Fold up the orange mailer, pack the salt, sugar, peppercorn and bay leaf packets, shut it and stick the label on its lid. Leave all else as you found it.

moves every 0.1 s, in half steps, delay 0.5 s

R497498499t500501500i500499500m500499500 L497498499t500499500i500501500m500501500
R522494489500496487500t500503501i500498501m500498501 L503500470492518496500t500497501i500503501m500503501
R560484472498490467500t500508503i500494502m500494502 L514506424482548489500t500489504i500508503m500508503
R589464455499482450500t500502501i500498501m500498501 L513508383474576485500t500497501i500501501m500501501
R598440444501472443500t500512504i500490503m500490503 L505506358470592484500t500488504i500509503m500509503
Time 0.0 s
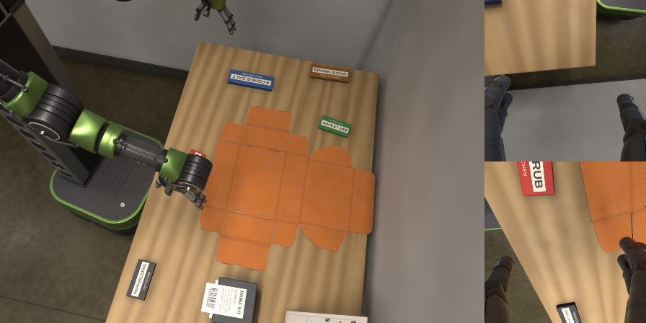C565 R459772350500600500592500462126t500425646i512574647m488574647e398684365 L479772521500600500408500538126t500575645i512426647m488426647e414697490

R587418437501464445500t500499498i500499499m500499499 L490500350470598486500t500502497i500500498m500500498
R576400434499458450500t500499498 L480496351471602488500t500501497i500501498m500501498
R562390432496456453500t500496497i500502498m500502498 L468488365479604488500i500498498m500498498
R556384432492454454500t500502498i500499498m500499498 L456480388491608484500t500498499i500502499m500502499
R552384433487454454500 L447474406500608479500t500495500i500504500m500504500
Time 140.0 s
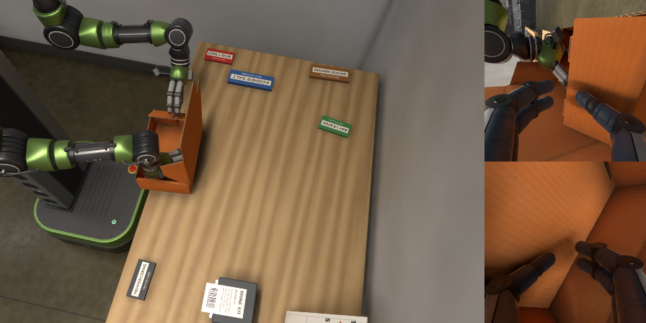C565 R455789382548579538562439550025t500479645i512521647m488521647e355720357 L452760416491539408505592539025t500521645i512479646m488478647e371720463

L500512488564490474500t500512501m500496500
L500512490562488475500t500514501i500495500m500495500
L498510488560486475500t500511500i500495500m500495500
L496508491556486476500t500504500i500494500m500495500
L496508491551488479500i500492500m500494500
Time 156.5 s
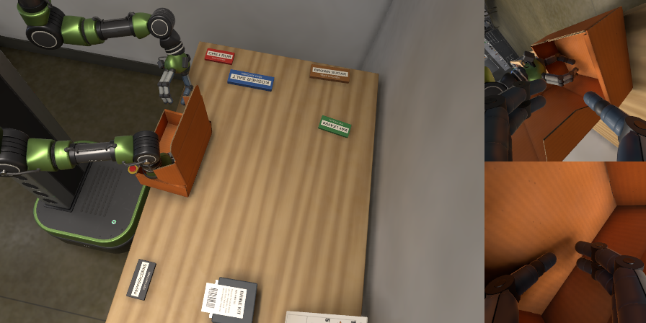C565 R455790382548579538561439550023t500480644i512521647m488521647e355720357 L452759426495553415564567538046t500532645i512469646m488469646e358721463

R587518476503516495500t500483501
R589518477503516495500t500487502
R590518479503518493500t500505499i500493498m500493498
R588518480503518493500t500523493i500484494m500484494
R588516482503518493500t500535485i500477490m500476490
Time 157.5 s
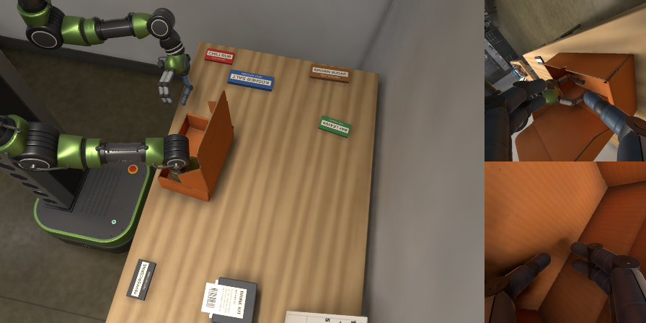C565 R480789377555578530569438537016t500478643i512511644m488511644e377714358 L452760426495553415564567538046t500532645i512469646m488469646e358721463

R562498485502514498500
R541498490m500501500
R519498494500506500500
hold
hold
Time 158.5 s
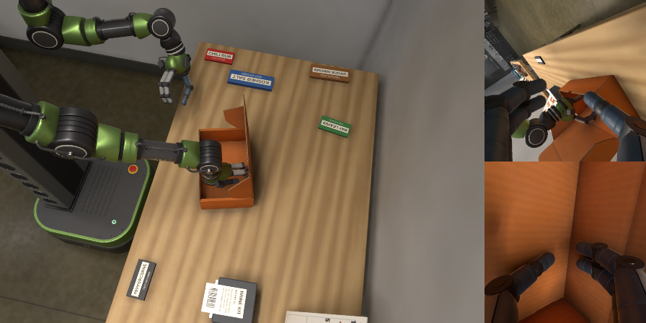C565 R505789371563575521571434524026t500478645i512521646m488521646e405697359 L452759426494553415564567538046t500532645i512469646m488469646e357721463

R488482500500476500500 L499512486501470514500t500498500i500502500m500502500
R478462501500456502500 L500524469502440528500t500490498i500508499m500508499
R467436499499454504500 L499536457500414539500t500496500i500505500m500504500
R458414496497468507500 L500540453498404539500t500496500i500504500m500504500
R450400494495484507500 L500542451493400534500t500500501
R445394491495494507500 L502542451487398527500t500493499i500505499m500505499
R437394482495498507500 L502544451482398520500t500498500i500502500m500502500
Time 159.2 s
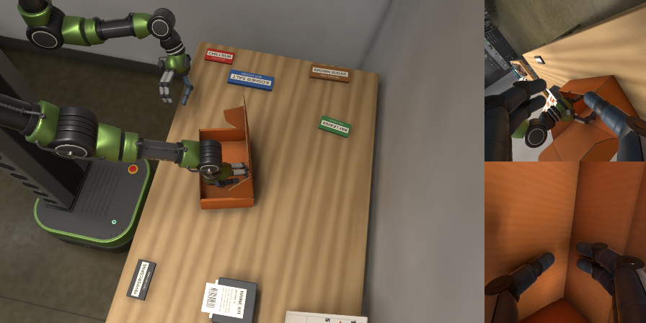C565 R505789372562575522571434526026t500478645i512521646m488521646e405697359 L452760426496553415562568539046t500532645i512469646m488469646e357720463

R431398471497496505500 L504546448476398513500t500496501i500504501m500504501
R421414455496492509500 L503550446471398508500t500497501i500503501m500503501
R414430438492488512500 L504552442465398501500i500504501m500504501
R409446427490484510500 L504554440460400496500t500495500i500505500m500505500
R411456425489482504500 L504552442458408494500t500495500i500506500m500505500
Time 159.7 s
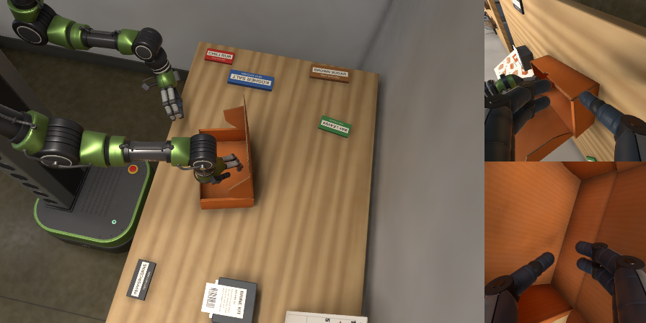C565 R496772371553578533566438542026t500478645i512521646m488521646e393706357 L454768416535554424509579561033t500525645i512475646m488475646e348719466

R433472444490486502500 L501538457466434495500t500497499i500503499m500503499
Lt500488496i500510497m500510497
R485494489 Lt500497499i500503499m500503499
Lt500491497i500507498m500507498
Lt500505502i500497501m500498501
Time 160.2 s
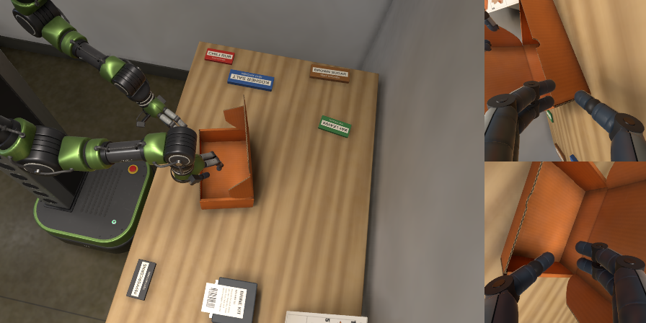C565 R481755362546582532567443548026t500478645i512521646m488521646e381712354 L456778406577545455469589534022t500520645i512480647m488480647e350719473

hold
Lm500497502
Li500498501m500498501
R496498499 L498498500
hold
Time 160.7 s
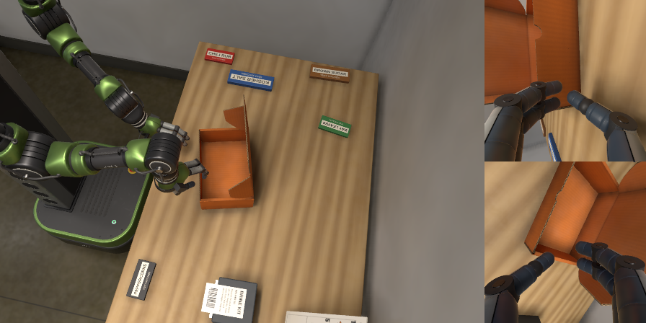C565 R473752355544584532564446555026t500478645i512521646m488521646e375715352 L457783400589537474464593511006t500511643i512488645m488487645e355720472

hold
R498498500
hold
L498498500
hold
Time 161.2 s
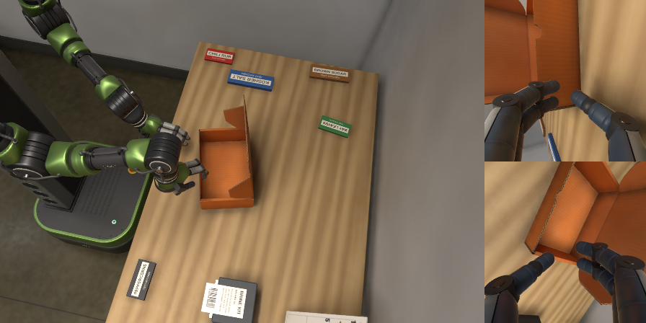C565 R472752354544584532564446555026t500478645i512521646m488521646e375715352 L457783400589538473464593511013t500515645i512485646m488485647e355720472

L509500504
L532504506
L549506508
L557504507
L552502506
L552498504
L547498502
L549498502
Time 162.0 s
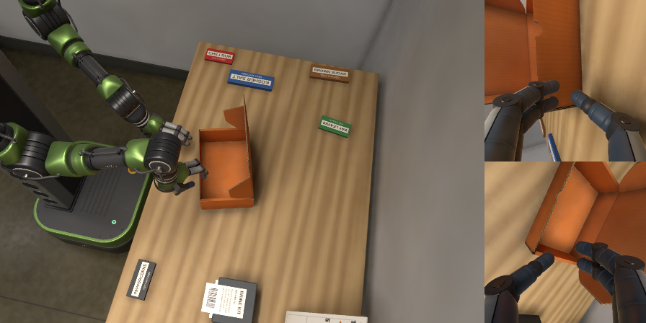C565 R472752354544584532564446555026t500478645i512521646m488521646e375715352 L460783401589538473464593511013t500516645i512485647m488485647e356720471

L547500502
L549498502
L547498502
L549498502
L539498502
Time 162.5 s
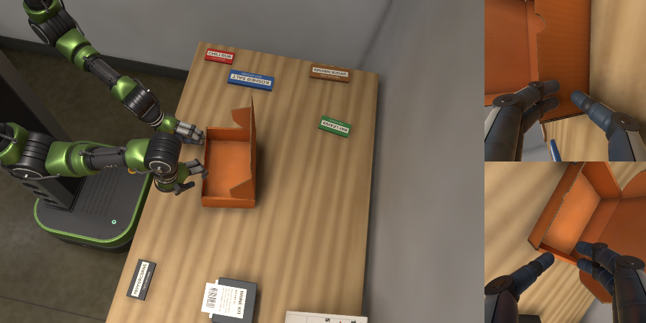C565 R472752354544584532564446555026t500478645i512521646m488521646e375715352 L471784402589538473464593511013t500516645i512485647m488486646e361721465

L525498503
L500492502
L476484501
L455476499
L444470497
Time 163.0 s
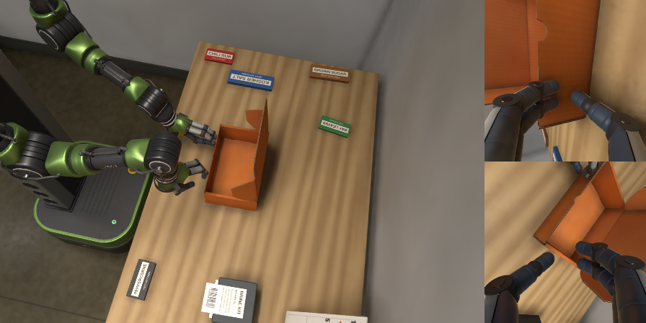C565 R472752354544584532564446555026t500478645i512521646m488521646e375715352 L481784402589537473464593511013t500516645i512485647m488486646e367721461

L451474498
hold
hold
L496496501
hold
